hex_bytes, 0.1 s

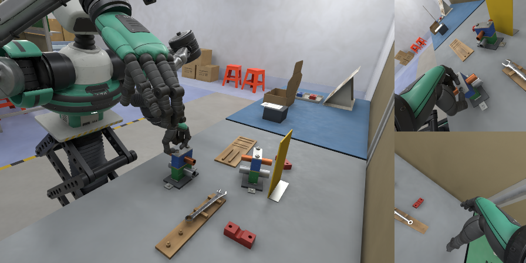R -69 122 349, 0 100 0, 82 0 -58, 96, tips 15 -12 123, 21 106 124, 4 106 125, -13 107 122, -28 104 102. L -45 368 641, 0 100 0, -65 0 -76, 11, tips 17 -29 106, 17 -66 108, 6 -43 74, -10 -40 66, -21 -39 60. Base. Camera 483, 2 42 91, 100 -6 0

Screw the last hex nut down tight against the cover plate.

800800800800800800000800800800800800800800800800800800800800800800800800800800800800E8A8007E780080080E802800800800800800800800800800800800800
